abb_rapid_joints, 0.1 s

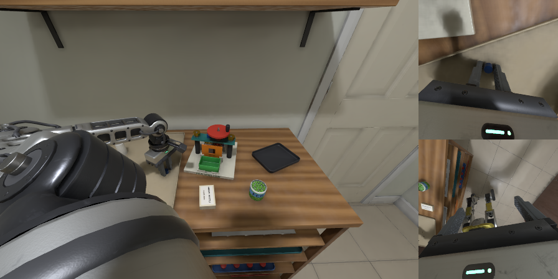R joints 138 45 -107 107 -53 98 -120, 361 -181 365, 0 0 -100, 0 -100 0, 110. L joints 116 121 -130 112 -109 79 -68, 212 514 20, 0 0 -100, -91 -41 0, 27. Torso joints 447. Base. Head 53 37. Camera 92 70 494, 48 64 -60, 80 -60 0
T_ROB_R: MoveAbsJ [138.2,44.8,-107.3,107.4,-53.1,97.6,-120.1], vmax, fine, tool0;
T_ROB_R: g_MoveTo 110.0;
T_ROB_L: MoveAbsJ [115.6,120.6,-130.0,112.4,-108.6,79.0,-67.8], vmax, fine, tool0;
T_ROB_L: g_MoveTo 26.6;
Set_torso [446.9];
Set_base [0.0,0.0,0.0];
Set_head [53.3,37.1];

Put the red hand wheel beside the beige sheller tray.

T_ROB_L: MoveAbsJ [114.7,120.9,-127.1,113.5,-107.6,81.1,-67.9], vmax, fine, tool0;
Set_head [53.2,37.1];
